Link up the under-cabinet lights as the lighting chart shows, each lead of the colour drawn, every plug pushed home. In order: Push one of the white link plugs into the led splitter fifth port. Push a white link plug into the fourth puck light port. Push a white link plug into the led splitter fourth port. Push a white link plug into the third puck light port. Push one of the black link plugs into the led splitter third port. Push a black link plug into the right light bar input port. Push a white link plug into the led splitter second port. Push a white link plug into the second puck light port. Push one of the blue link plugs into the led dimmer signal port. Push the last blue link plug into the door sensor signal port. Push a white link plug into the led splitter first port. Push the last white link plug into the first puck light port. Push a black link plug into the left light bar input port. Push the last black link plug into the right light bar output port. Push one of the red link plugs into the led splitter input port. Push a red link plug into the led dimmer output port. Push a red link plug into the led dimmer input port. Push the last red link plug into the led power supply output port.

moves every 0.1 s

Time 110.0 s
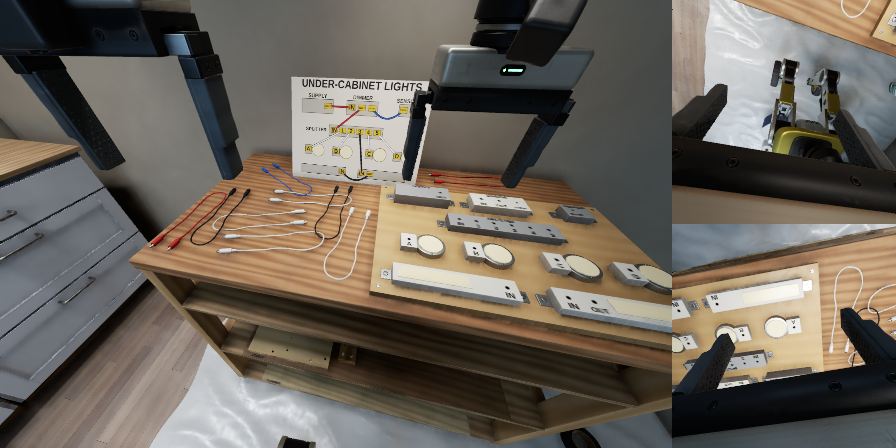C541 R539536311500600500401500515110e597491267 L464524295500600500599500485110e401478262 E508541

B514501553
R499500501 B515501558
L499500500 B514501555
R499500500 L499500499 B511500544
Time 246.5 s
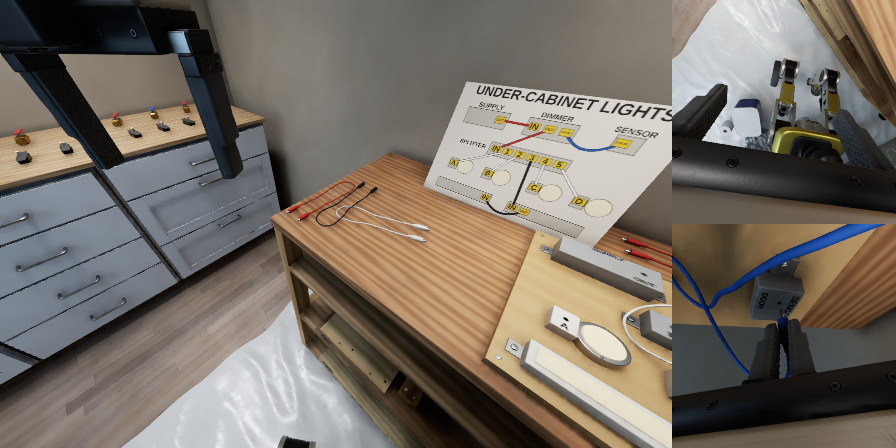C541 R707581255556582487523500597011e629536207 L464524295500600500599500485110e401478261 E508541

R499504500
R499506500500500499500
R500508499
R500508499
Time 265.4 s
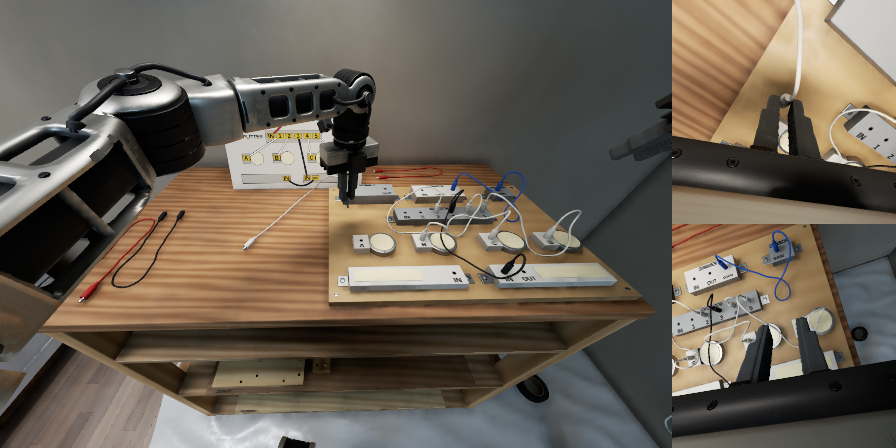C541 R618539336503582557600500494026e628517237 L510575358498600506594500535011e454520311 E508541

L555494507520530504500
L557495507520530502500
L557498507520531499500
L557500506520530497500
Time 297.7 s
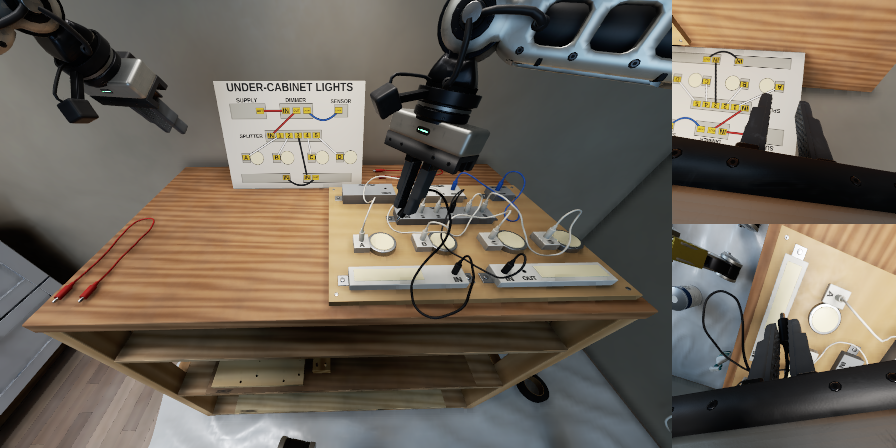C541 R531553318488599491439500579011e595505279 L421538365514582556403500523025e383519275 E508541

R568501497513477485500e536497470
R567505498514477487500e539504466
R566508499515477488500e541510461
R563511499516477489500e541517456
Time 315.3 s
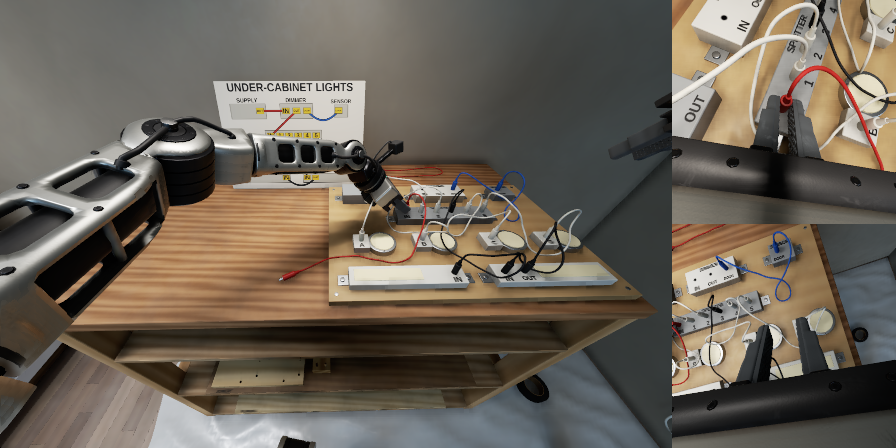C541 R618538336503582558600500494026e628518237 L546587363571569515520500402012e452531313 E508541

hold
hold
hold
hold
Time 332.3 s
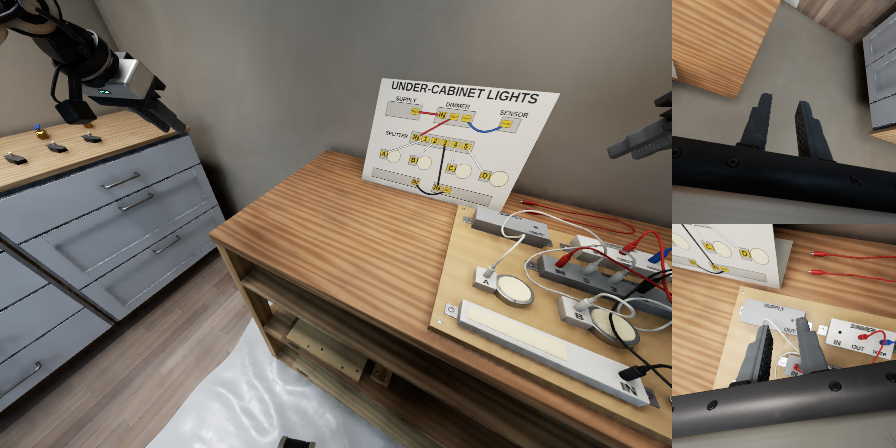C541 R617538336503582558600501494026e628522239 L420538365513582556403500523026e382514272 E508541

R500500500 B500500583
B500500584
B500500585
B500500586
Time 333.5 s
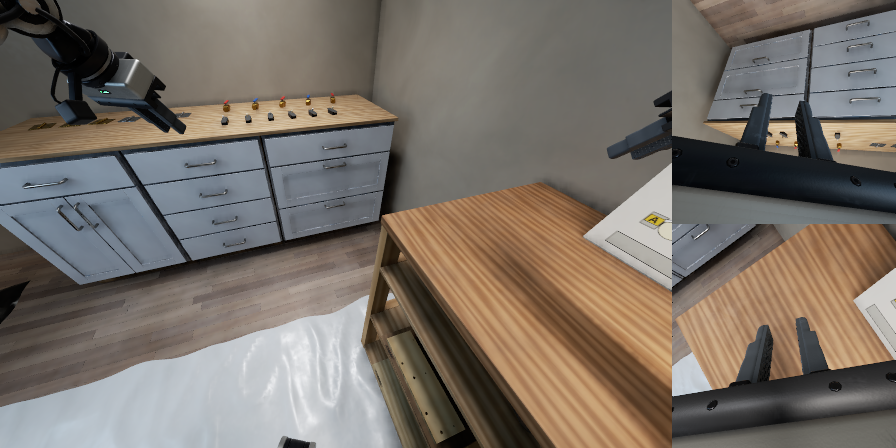C541 R617538336503582558600501494026e628522239 L420538365513582556403500523026e383514272 E508541

B500500571
B500500568
B500500563
B500500558
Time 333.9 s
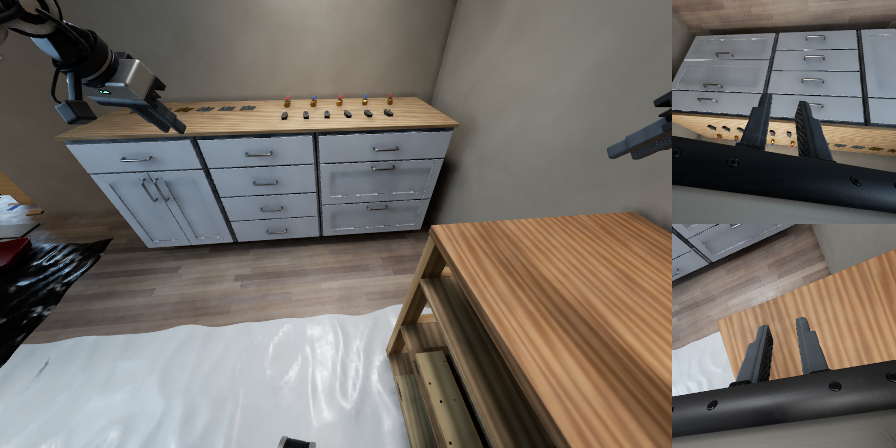C541 R617538336503582558600501494026e628522239 L420538365513582556403500523026e383514272 E508541

L501500500 B500500553
R501500499 B500500549
B500500543
B500500537
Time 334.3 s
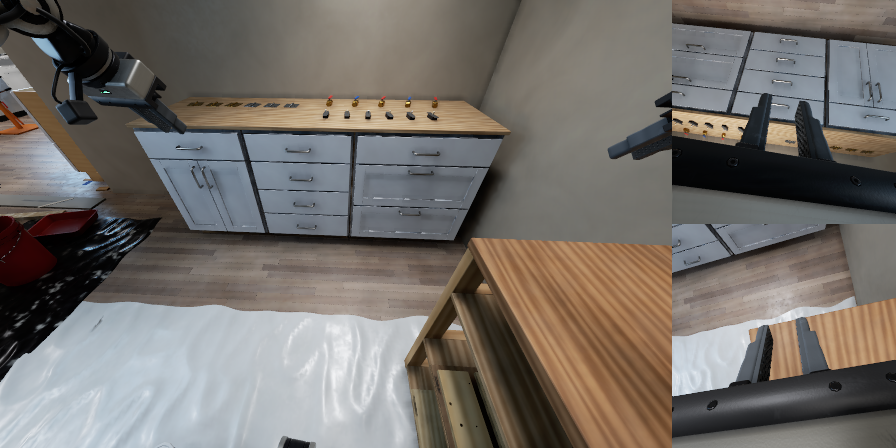C541 R618538336503582558600501494026e628522239 L420538365513582556403500523026e383514272 E509541

L501500500 B500500531
B500500526
B500500520
R501500499 B500500513
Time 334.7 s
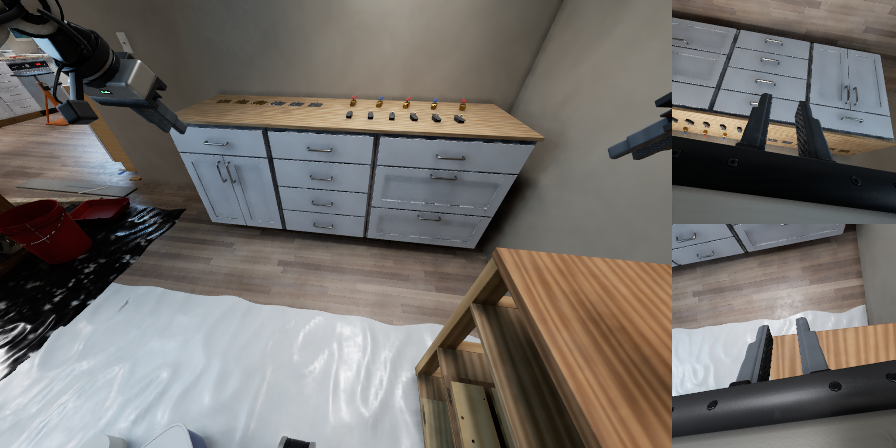C541 R618538336503582558600501494026e628522239 L421538365513582556403500523026e383514272 E509541

L501499501 B500500506
hold
hold
hold
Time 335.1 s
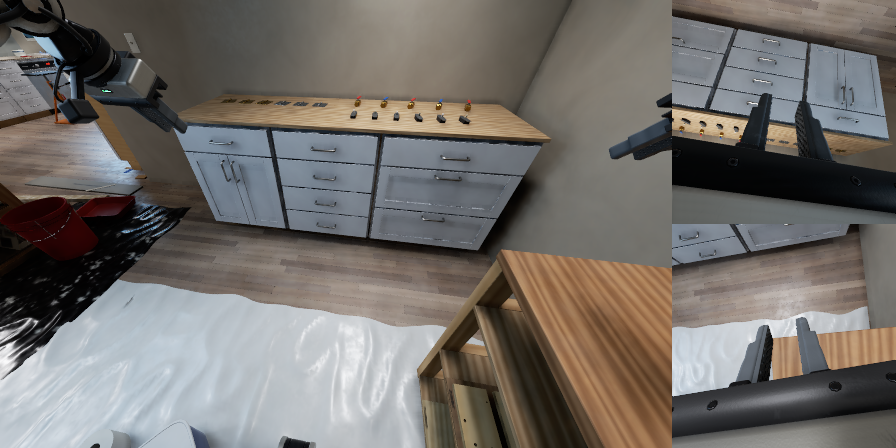C541 R618538336503581558600501494026e628522239 L421538365513582556403500523026e383514272 E508541

hold
B496500500
B486500500
B471500499
B457500499
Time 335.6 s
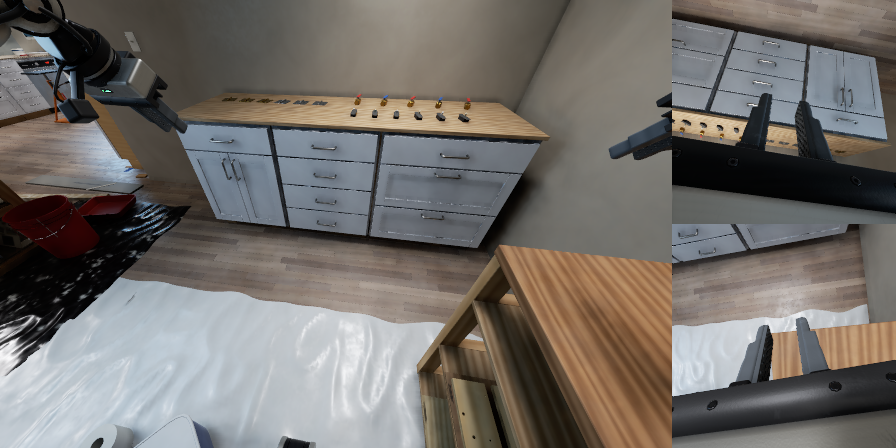C541 R618539336503582558600501494026e628522238 L421539365513582556403500523026e383513272 E508541

B447500499
B441500499
B439500499
B440500499
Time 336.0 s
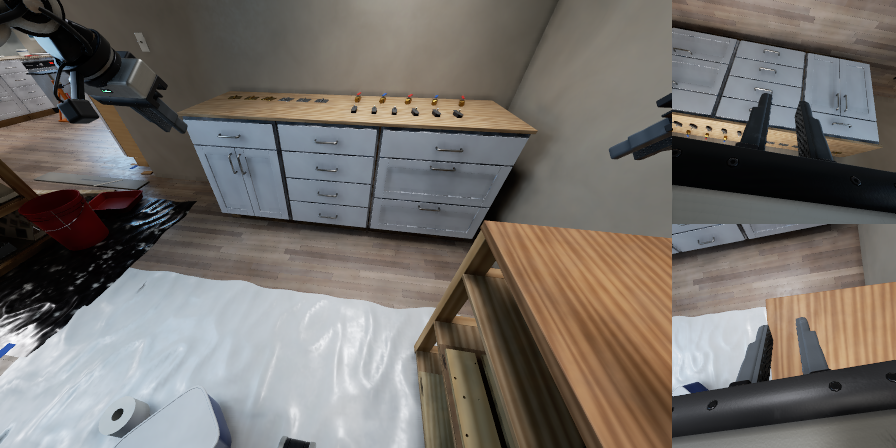C541 R618538336503582558600501494026e628522239 L421538365513582556403500523026e383514272 E508541

B445500499
B453500499
B464500499
B478500499
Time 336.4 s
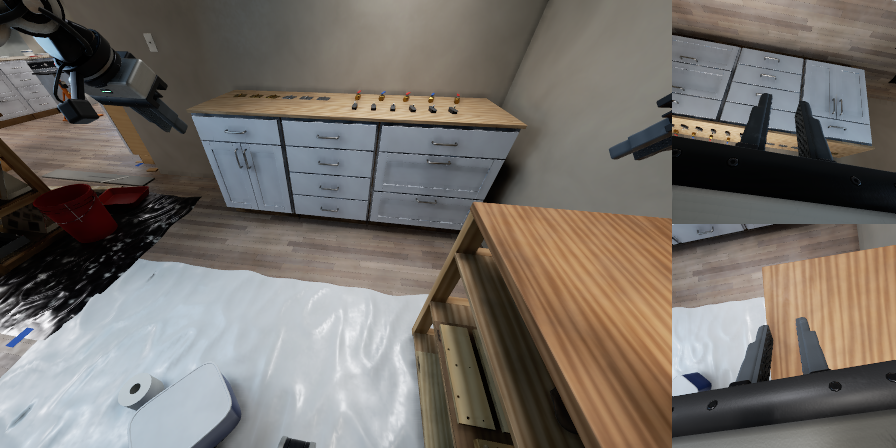C541 R618538336503581558600501494026e628522239 L421538365513581557403500523026e383514273 E508541

B492500499
B500500491
B501500476
R501500499 L502500500 B500500459
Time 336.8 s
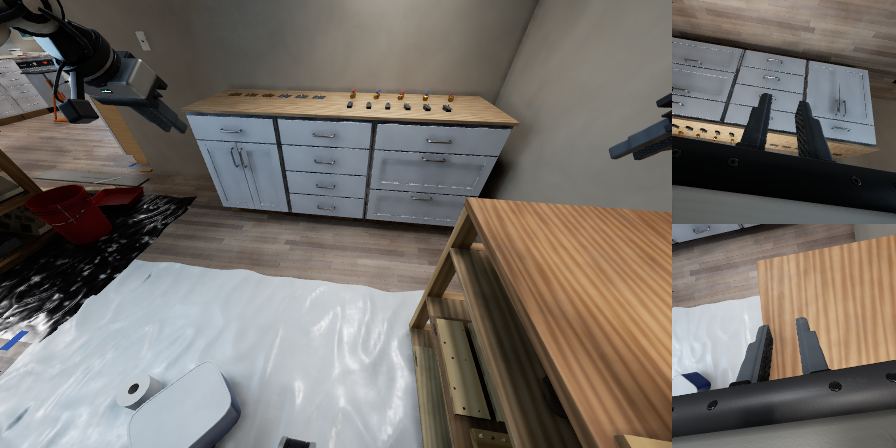C541 R618538336503582558600501494026e629522238 L421538365513582556403500523026e383514272 E509541

B499500446
R502500499 B500500437
L501500501 B500500431
B500500429
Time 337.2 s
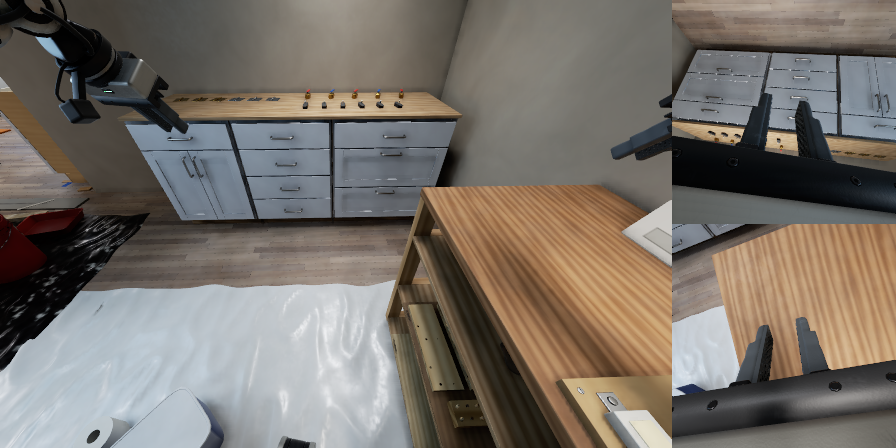C541 R618538335503581558600501494026e628522238 L421538365513582556403500523026e383513272 E509541

R500500499 B499500431
B499500437
B500500447
R499500501 L499500500 B500500461
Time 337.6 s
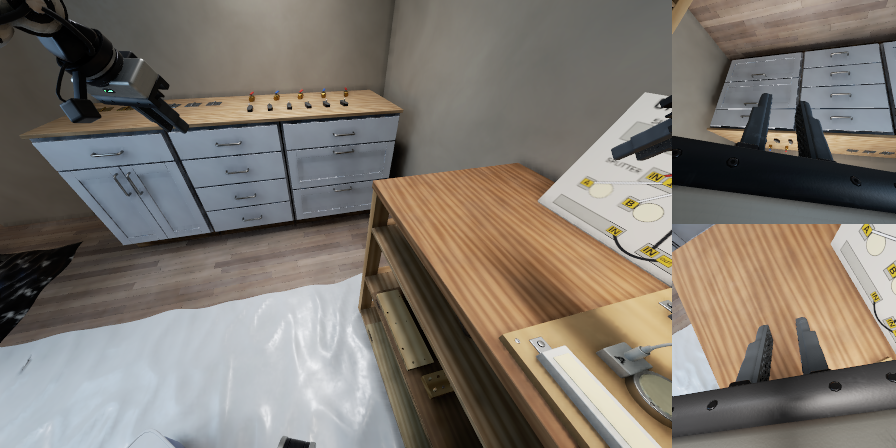C541 R618538335503581558600501494026e628523238 L421538366513582556403499523026e383513273 E508541

B500500476
R499500501 L498500499
R498500501 L498500499
hold
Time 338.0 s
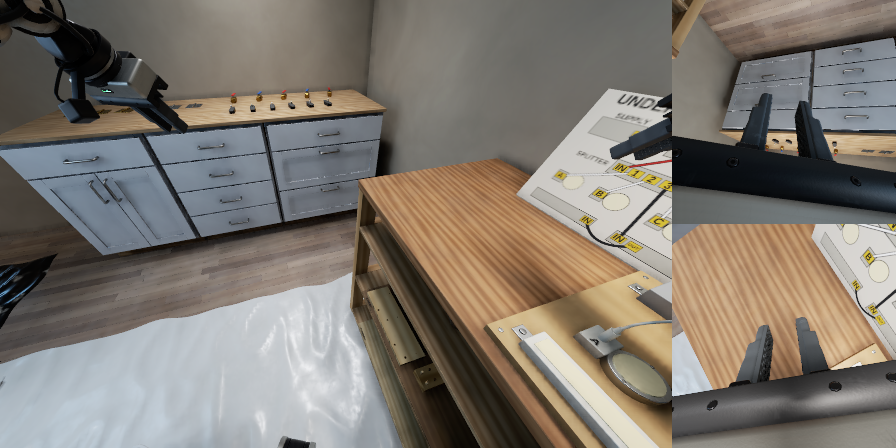C541 R618538336503581558600501494026e628522239 L421538365513582556403500523026e383513272 E508541

hold
R501500500
hold
hold
hold
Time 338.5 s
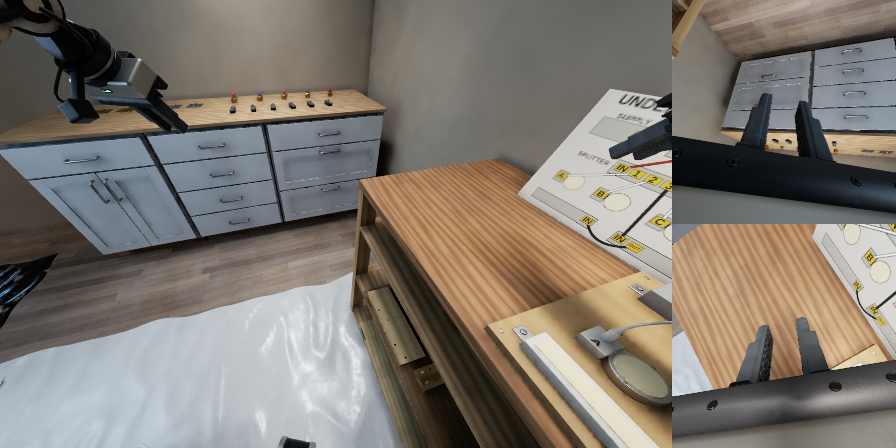C541 R618538336503582558600501494026e628522239 L421538365513582556403500523026e383514272 E508541

E490500
E466500
E433500
E400500
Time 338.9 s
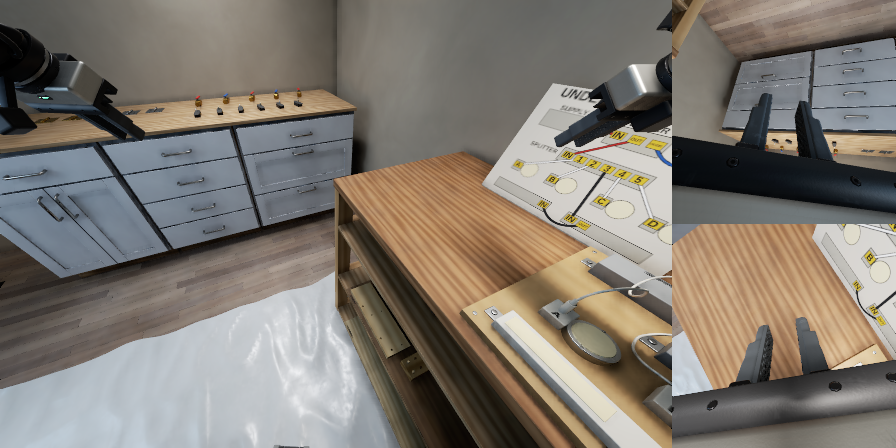C541 R598538354493581558599501511026e625522260 L399538350504582558400500507026e377514252 E499541

E374500
E360500
E359500
E371500
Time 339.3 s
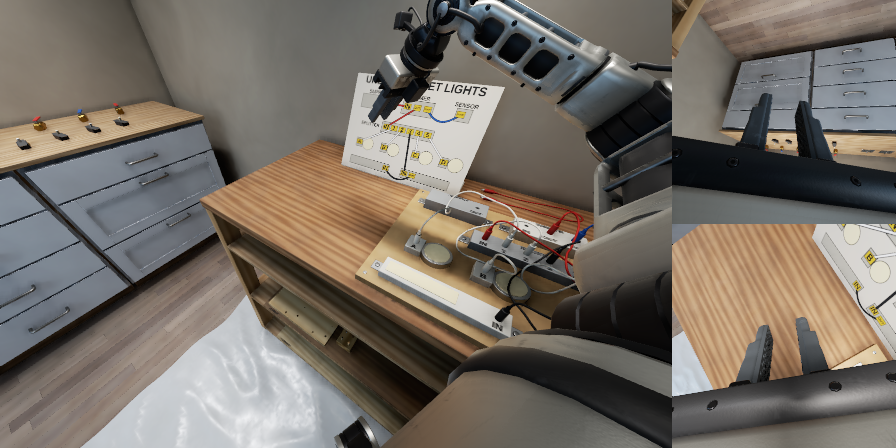C541 R513538386462581544577501564026e586522322 L348538274471582550413500451026e384514180 E466541

E396500
E431500
hold
hold
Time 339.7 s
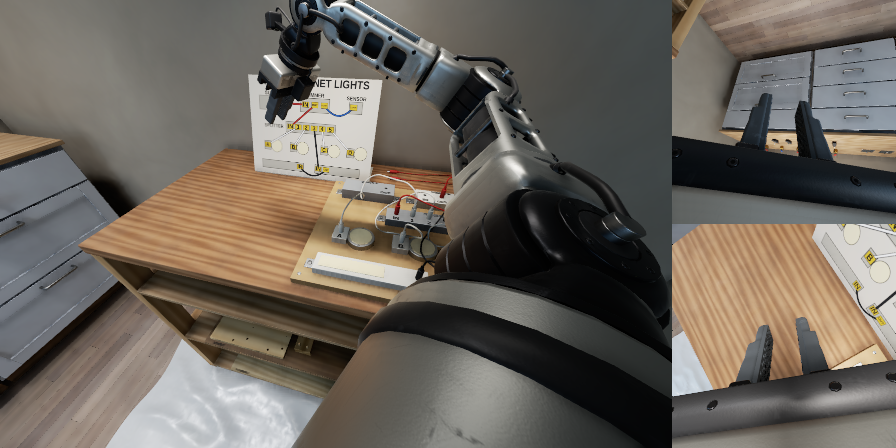C541 R465538383451581531555501584026e555522343 L342538227458582539432500427026e403514147 E448541

hold
hold
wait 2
R501500500
R507498503
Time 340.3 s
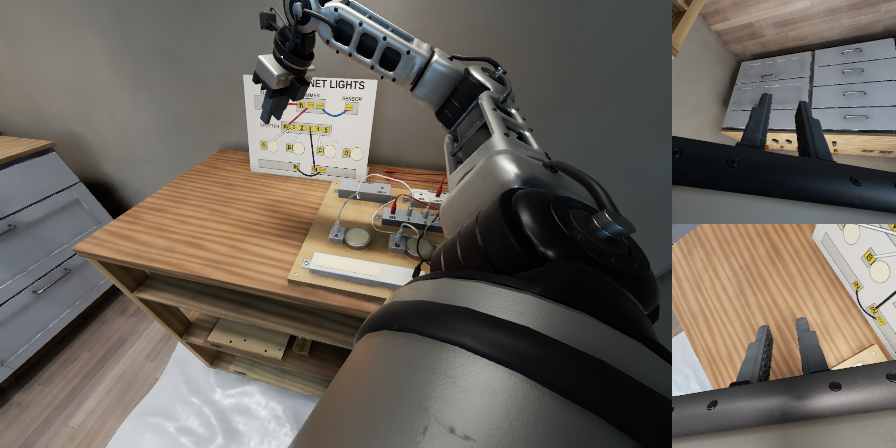C541 R464538382451582531554501584026e554522344 L342538225457582539432500426026e404513146 E448541

R515496506501500501500
R529497511502501502500
R541499516503501503511
R551504520503501504500
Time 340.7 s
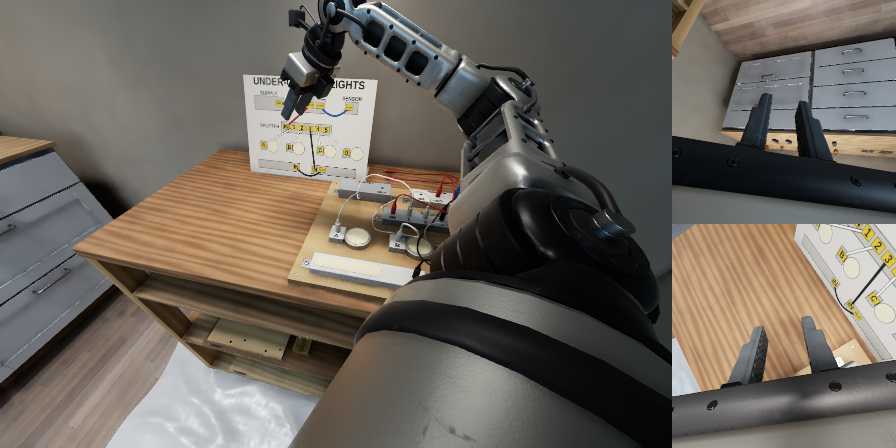C541 R478537388448579534555500584037e562525341 L342538225457582539432500427026e404514146 E448541

R556509522503501504500
R558514522503502504500
R558516522503502505500
R557519522503501505500
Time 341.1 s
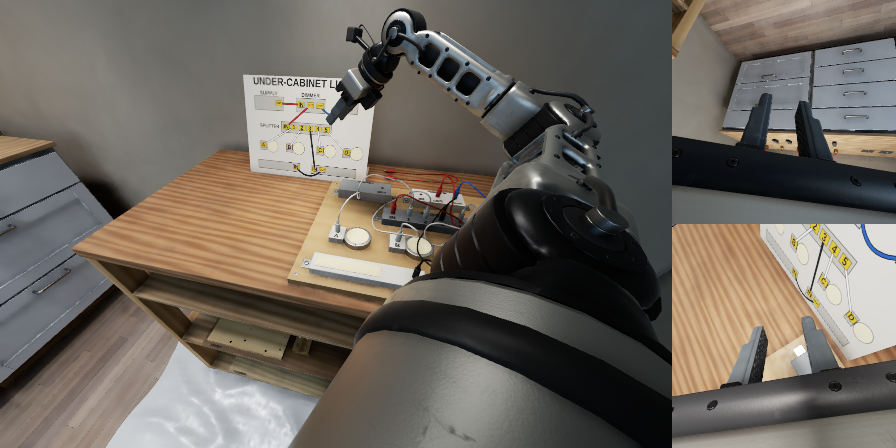C541 R503543397444573539557500582037e579531331 L342538225457582539432500427026e404514146 E448541

R556522522503501504500e525512476
R555524522503502504500e522512478
R554526521503502504500e518510480
R554529520503501504500e514510483
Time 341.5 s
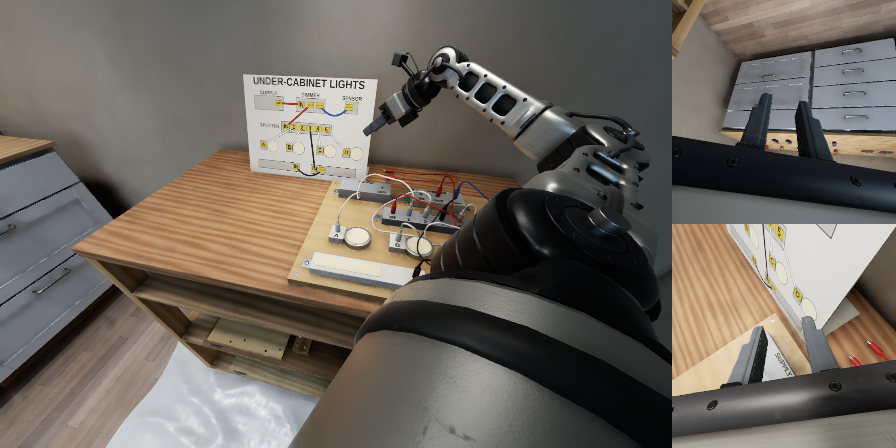C541 R527554407440568543558500581037e589536322 L342538225457582539432500427026e404514146 E448541

R552531520503501504500e510510486
R549536519503502504500e507510489
R545540517503502504500e503511494
R539544515504501504500e500512498
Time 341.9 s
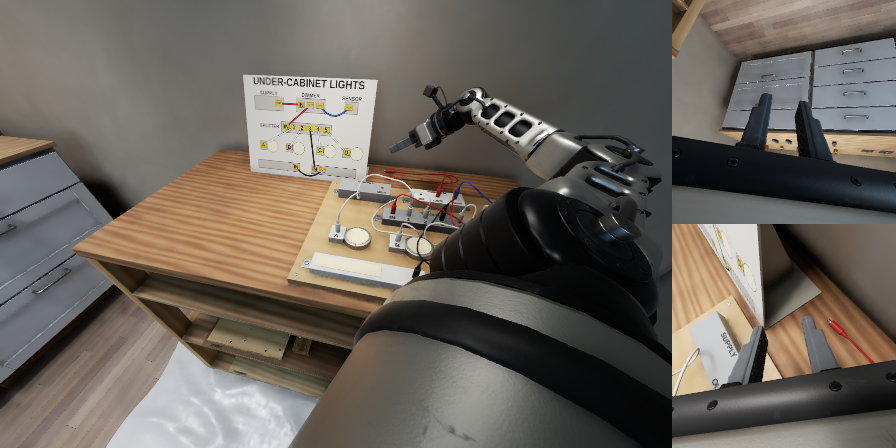C541 R547570414437562547560501580037e592541317 L342538225457582539432500427026e404514146 E448541

R531547513504501504500e497512501
R521545509e494514503
R513538505502501501500e494513505
R506526502
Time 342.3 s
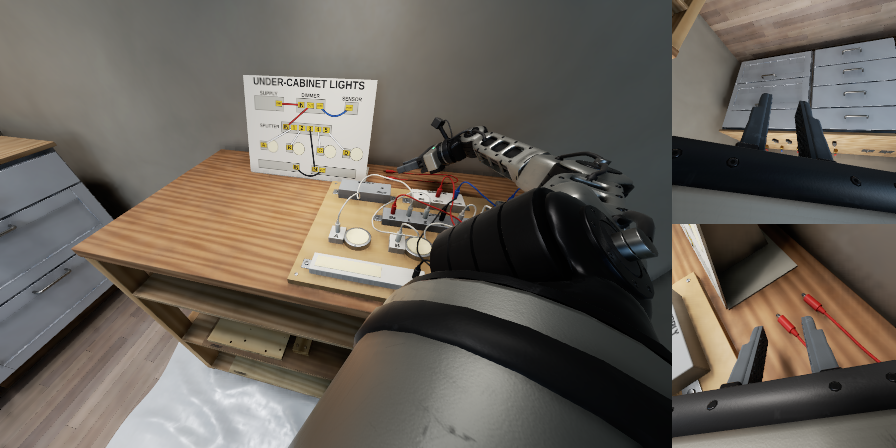C541 R555588418435558550561500579037e590546319 L342538225457582539432500426026e404514146 E448541

R503516500
R500507500500500500500
hold
hold
hold
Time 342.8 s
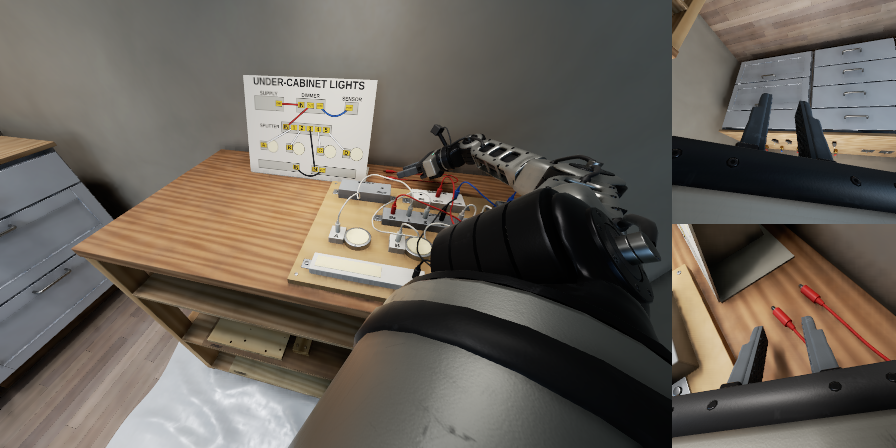C541 R555591418435557550561500579037e590548319 L342538225457582539432500426026e404514146 E448541

R496502502500498500493
R493504505500496501500
R492505506500496501500
R493504506500497500500
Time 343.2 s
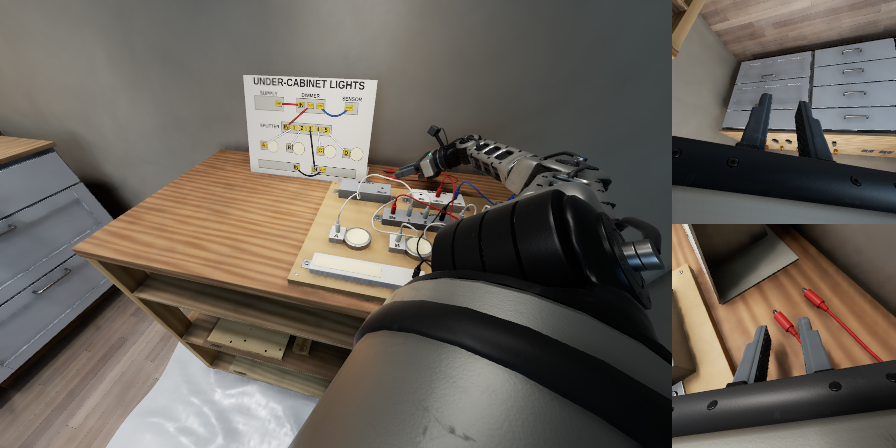C541 R553592419433557547558500582030e587547322 L342538225457582539432500426026e404514146 E448541

R494502504500496500500e491489511
R494501503499496500500e489475516
R494503505500497500500e484470521
R494505506500497500500e477475522
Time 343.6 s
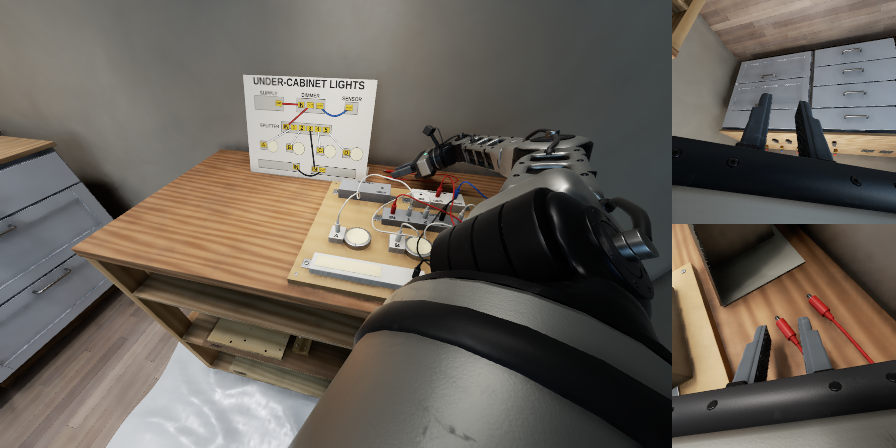C541 R550593421430557543553501585030e581539329 L342538225457582539432500426026e404514146 E448541

R494508506500497500500
R493508505
R495509503501499500500
R499506501
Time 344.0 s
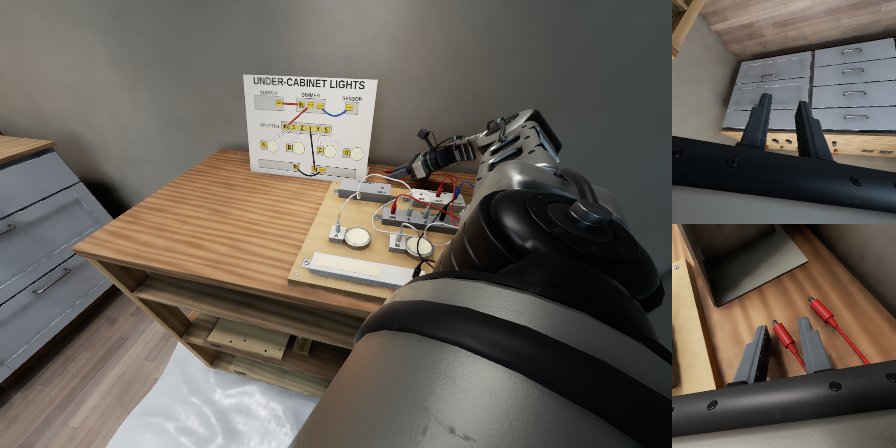C541 R548597423429557541550500586030e572535336 L342538225457582539432500426026e404514146 E448541

R500503500
hold
hold
R500500500500500500470
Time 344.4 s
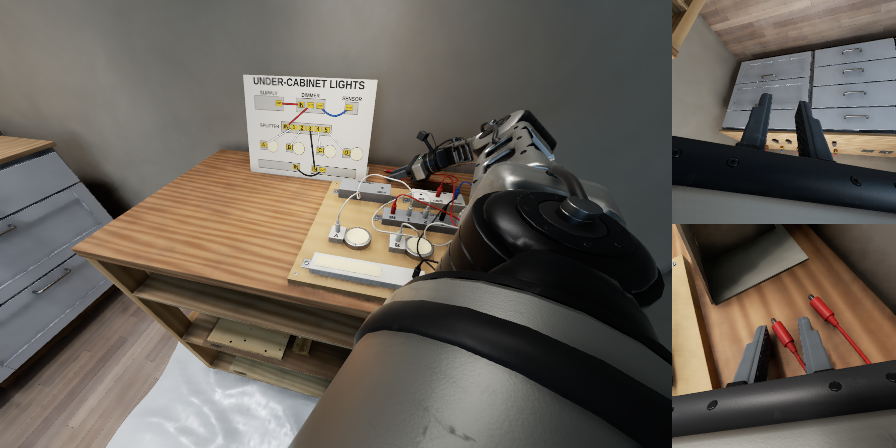C541 R548597423429557541550500587030e571536337 L342538225457582539432500426026e404514146 E448541

hold
hold
hold
hold
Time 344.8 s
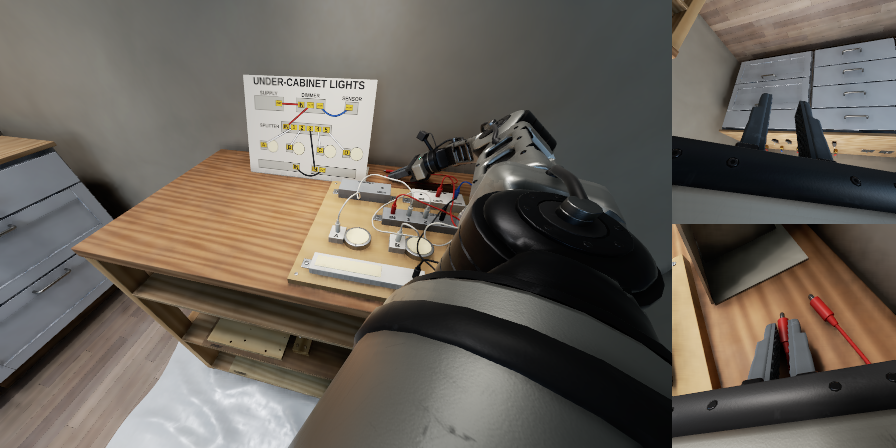C541 R548597423429557541550500587011e571536337 L342538225457582539432500426026e404514146 E448541

hold
R501496500499500500500
R500491499499498499500
R498486494497494496500
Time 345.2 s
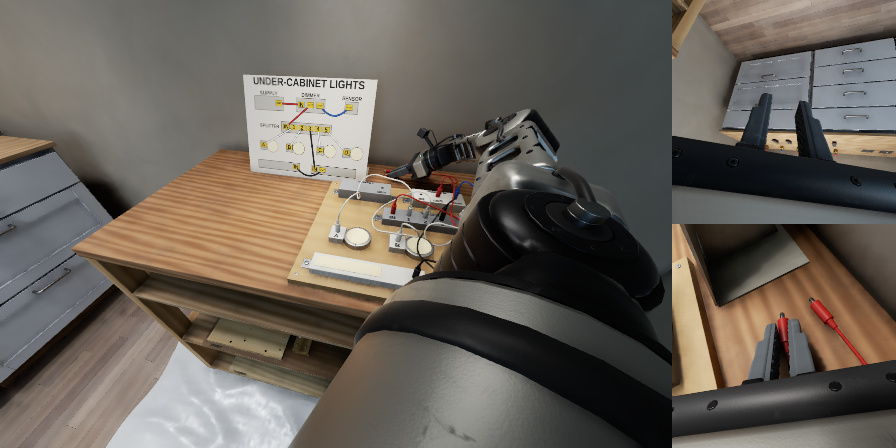C541 R548595423429559539548500588011e572535336 L342538225457582539432500426026e404514146 E448541

R495483489495490492500
R494482484494485487500
R493485479494481483500
R493487475494478480500
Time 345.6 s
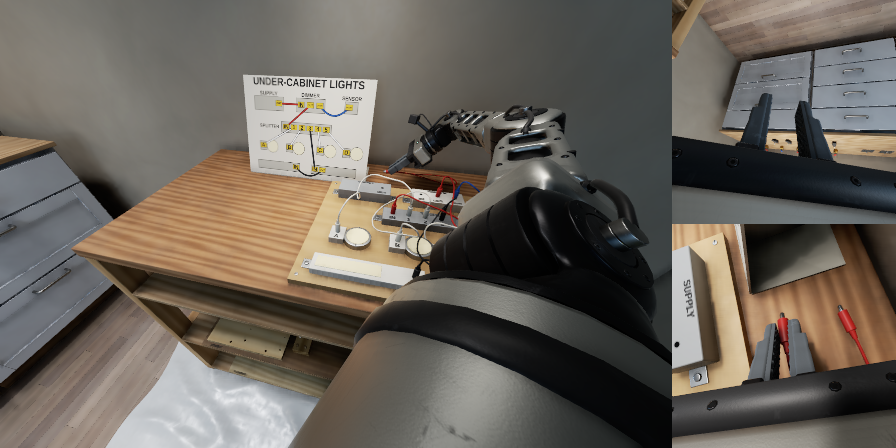C541 R545588415436575518527500596011e574534335 L342538225457582539432500426026e404514146 E448541

R495487471495475477500
R497487469497473474500
R500487469499472473500
R503486469502472474500
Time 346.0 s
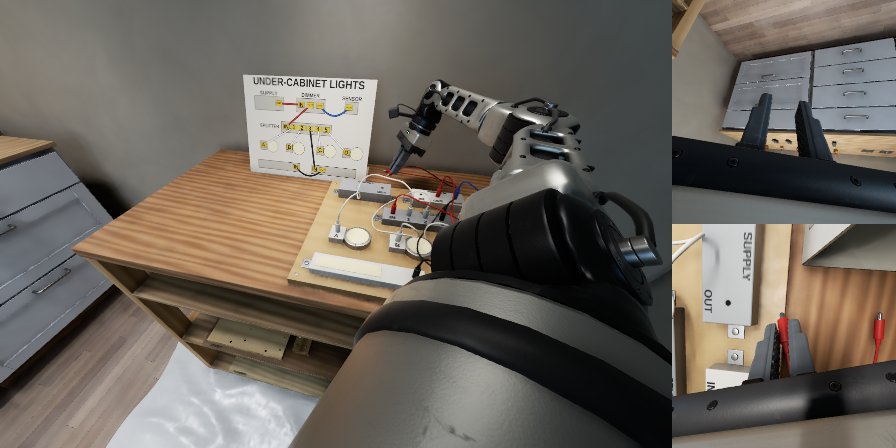C541 R544582403465594496488500599011e576533334 L342538225457582539432500426026e404514146 E448541

R505487469504472475500e512504492 Le500500501
R507487470507473475500
R509488471509472475500
R510488473512472477500
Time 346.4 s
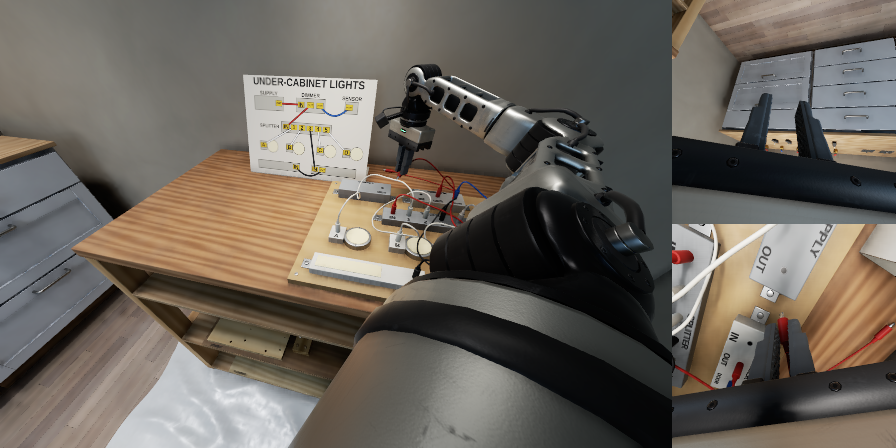C541 R548576391502600502450499587011e582536329 L342538225457582539432500426026e404514146 E448541

R513490474513472478500
R516492477515473480500
R519495482517473482500
R521501489518475485500
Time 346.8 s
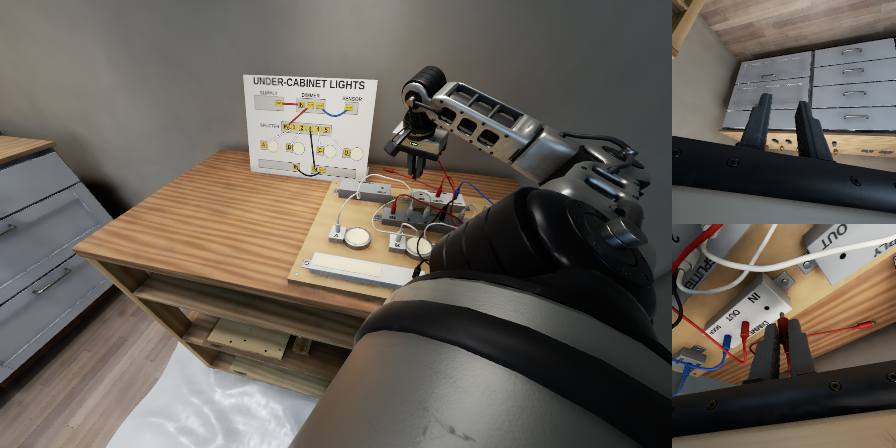C541 R555573382523592532420499560011e591541319 L342538225457582539432500426026e404514146 E448541

R521507496517477488500e523516461
R517513501513482491500
R511518503509488495500
R506518503505494498500
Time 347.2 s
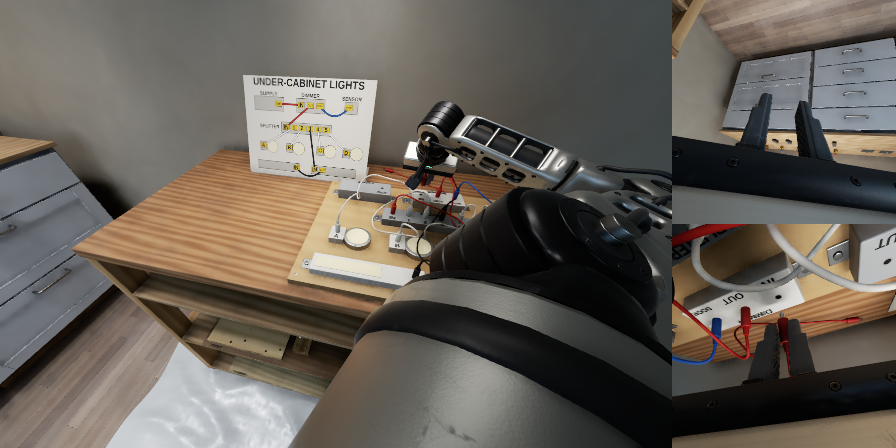C541 R561579382523582553408500540011e599546305 L342538225457582539432500426026e404514146 E448541

R502514501
R500508500
R500503500500500500500
hold
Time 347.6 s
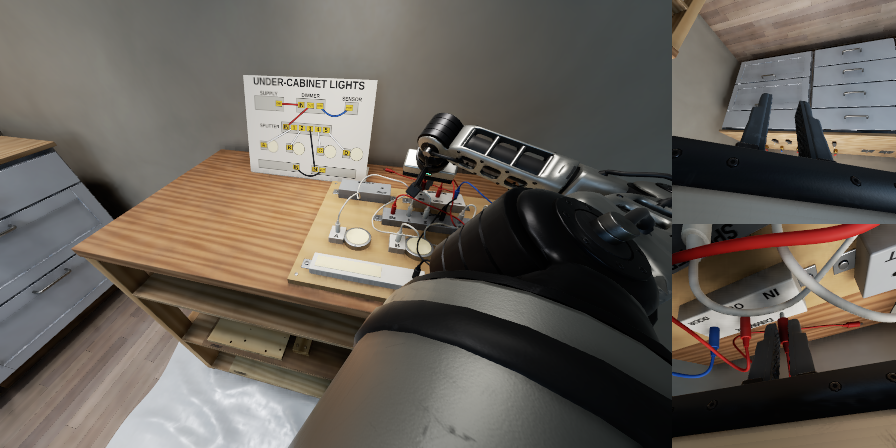C541 R561582383523581554408500539011e600546303 L342538225457582539432500426026e404514146 E448541

hold
hold
R500501500
R500502500
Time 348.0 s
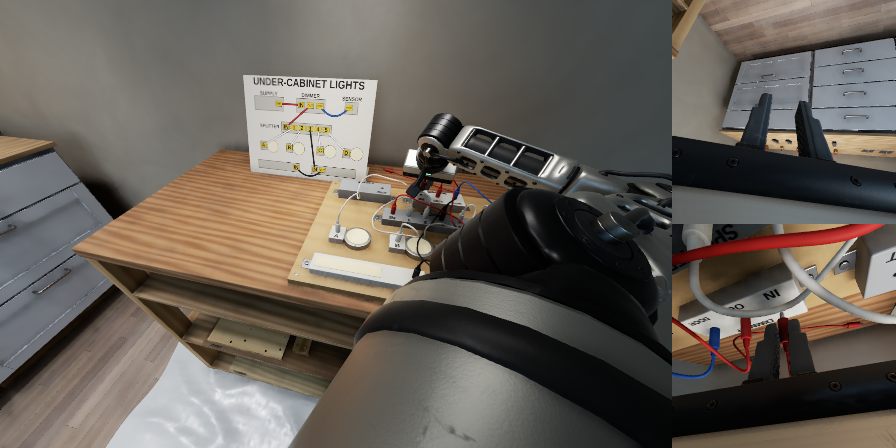C541 R561582383523581554408500539011e600546303 L342538225457582539432500426026e404514146 E448541

R500503500501500500500
R500504499
R500506499e499505499
R500507500
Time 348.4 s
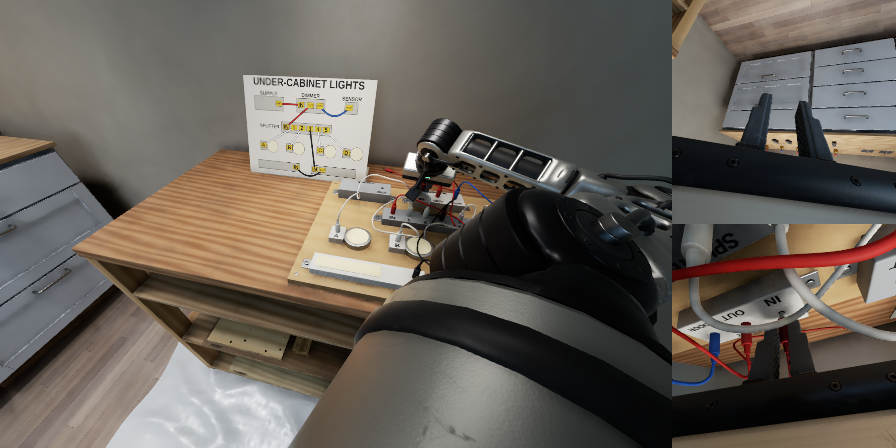C541 R561584382523581555408500539011e600547302 L342538225457582539432500426026e404514146 E448541

R500509500
R500511499
R500512499
R501513499
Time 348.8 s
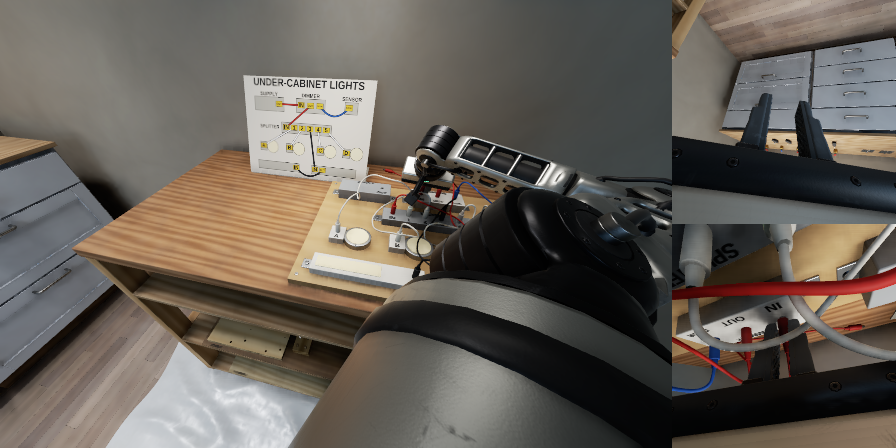C541 R561586383523579556408499539011e600547302 L342538225457582539432500426026e404514147 E448541

hold
hold
hold
R500508499
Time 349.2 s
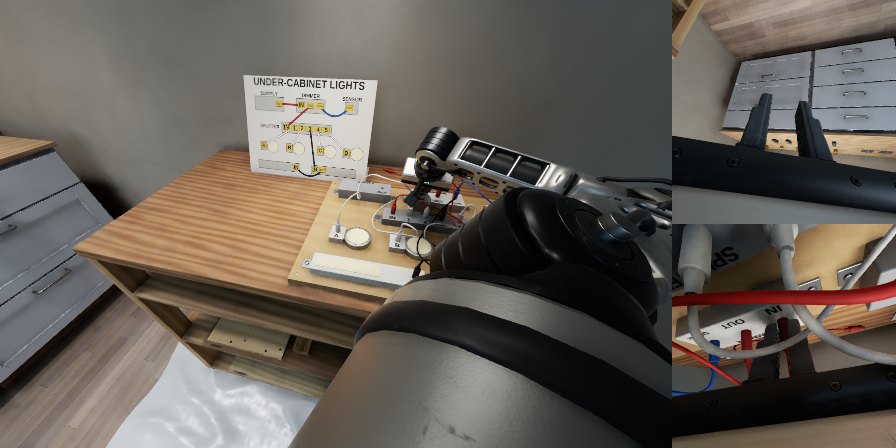C541 R561586383523579556408499539011e600547302 L342538225457582539432500426026e404514147 E448541

R500505499
R500502499497500500515
R500501499
hold
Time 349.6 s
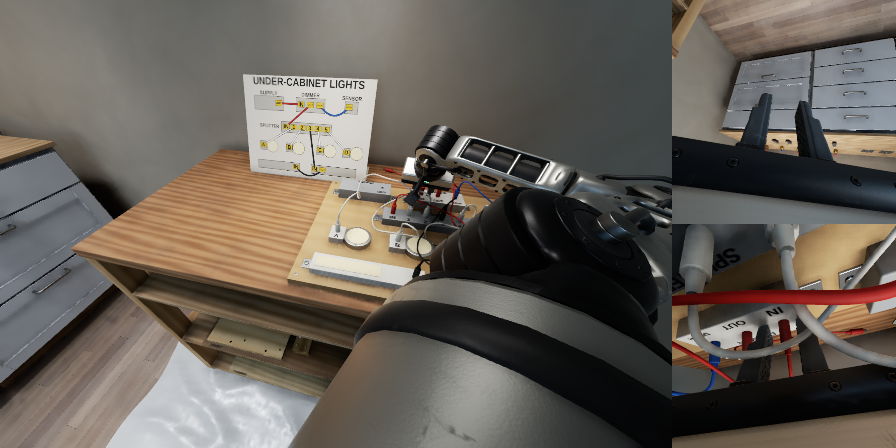C541 R561586382523580555408500539026e600547302 L342538225457582539432500426026e404514146 E448541

hold
hold
hold
R499496498
R498490496
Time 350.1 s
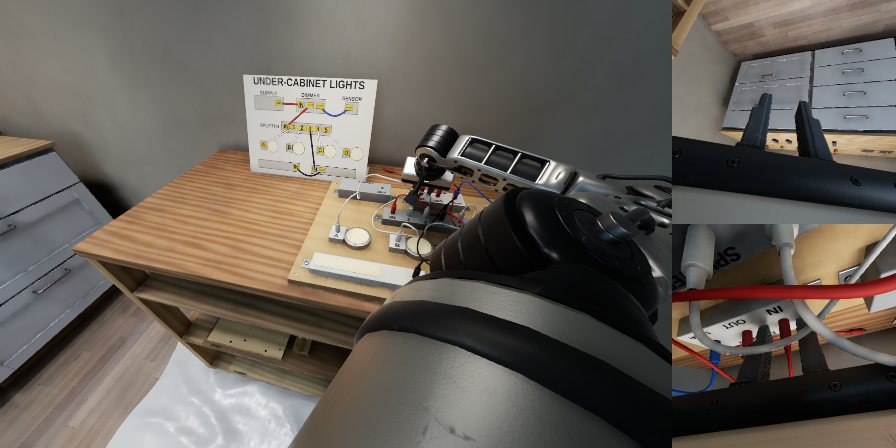C541 R561586382523581554408500539026e600547302 L342538225457582539432500426026e404514146 E448541

R497483492e500502499
R495476491e500502500
R492471493502500500500e498500504
R490469498503500499500e495497511
